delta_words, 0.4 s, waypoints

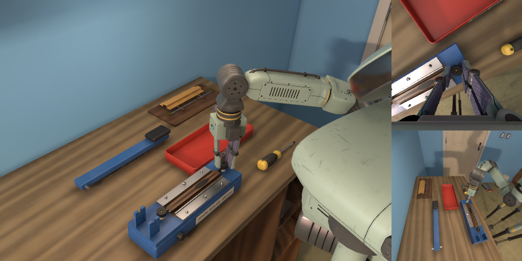R 106 697 857, 0 100 1, 95 0 31, 23. Base. Camera 793, 2 57 82, 100 -4 0

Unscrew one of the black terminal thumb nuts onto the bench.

R right 1 near 1 ccw 54 close 3 B500500500
